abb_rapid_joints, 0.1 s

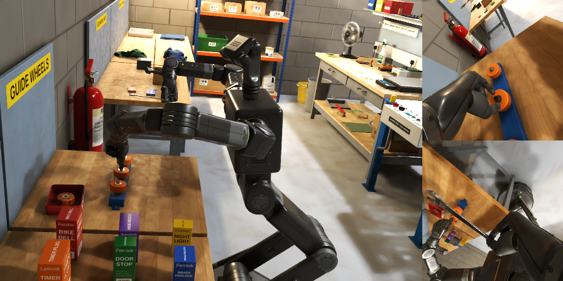R joints 59 99 -47 105 -31 86 -82, 337 -332 226, -1 100 0, 0 0 -100, 0, tips 16 39 123, 17 49 125, 6 45 63, -10 43 56, -22 42 51. L joints 121 32 -123 97 133 -38 -40, 491 54 84, 0 1 -100, -16 99 1, 11, tips 15 -28 124, 15 -66 125, 6 -43 72, -10 -41 65, -21 -39 59. Torso joints 218. Base. Camera 372 1544 782, -12 -92 -36, -99 9 10
T_ROB_R: MoveAbsJ [59.4,99.3,-47.3,105.0,-30.7,86.3,-82.0], vmax, fine, tool0;
T_ROB_R: g_MoveTo 0.0;
T_ROB_R: Set_thumb [15.7,39.3,123.2];
T_ROB_R: Set_index [17.1,49.5,125.0];
T_ROB_R: Set_middle [6.4,44.6,62.9];
T_ROB_R: Set_ring [-10.0,43.0,56.0];
T_ROB_R: Set_little [-22.1,42.1,50.6];
T_ROB_L: MoveAbsJ [120.5,32.2,-122.7,96.8,133.1,-38.0,-40.2], vmax, fine, tool0;
T_ROB_L: g_MoveTo 11.2;
T_ROB_L: Set_thumb [15.0,-28.0,124.3];
T_ROB_L: Set_index [15.0,-65.7,125.2];
T_ROB_L: Set_middle [6.1,-42.6,71.6];
T_ROB_L: Set_ring [-9.7,-40.9,64.9];
T_ROB_L: Set_little [-21.4,-39.0,59.3];
Set_torso [218.3];
Set_base [0.0,0.0,0.0];

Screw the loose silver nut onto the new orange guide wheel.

T_ROB_R: MoveAbsJ [59.8,99.5,-46.9,105.0,-30.5,86.6,-81.7], vmax, fine, tool0;
T_ROB_R: Set_thumb [18.0,68.4,108.2];
T_ROB_R: Set_index [23.1,20.4,108.9];
T_ROB_R: Set_middle [6.5,44.1,63.2];
T_ROB_R: Set_ring [-10.2,42.4,55.9];
T_ROB_R: Set_little [-21.7,42.1,50.5];
T_ROB_L: MoveAbsJ [137.3,23.0,-143.0,107.2,128.5,-15.4,-7.2], vmax, fine, tool0;
T_ROB_L: Set_thumb [15.6,-28.6,124.3];
T_ROB_L: Set_index [14.8,-65.2,125.1];
T_ROB_L: Set_middle [6.3,-42.8,72.5];
T_ROB_L: Set_ring [-9.8,-40.0,65.5];
T_ROB_L: Set_little [-21.0,-39.3,59.0];
Set_torso [214.3];
Set_base [-0.1,0.0,0.0];
